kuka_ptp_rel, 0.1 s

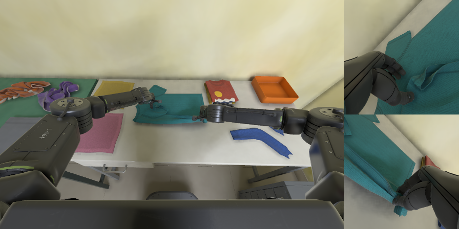R joints 69 46 -101 107 27 -61 86, 515 -161 852, 0 0 -100, 100 -3 0, 0, tips 13 32 105, 18 44 106, 5 43 106, -11 39 102, -23 40 92. L joints 69 21 -102 60 43 -41 66, 653 124 806, 0 0 -100, -100 2 0, 36, tips 13 -15 104, 18 -63 105, 4 -63 105, -10 -64 102, -24 -66 92. Torso joints 771. Base. Head 0 54. Camera 127 -1 1431, 58 0 -81, 0 -100 0

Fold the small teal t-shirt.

R: PTP_REL {A1 -0.17, A2 -0.18, A3 -0.03, A4 -0.10, A5 -0.21, A6 -0.03, A7 0.18}
L: GRIP(35.7)
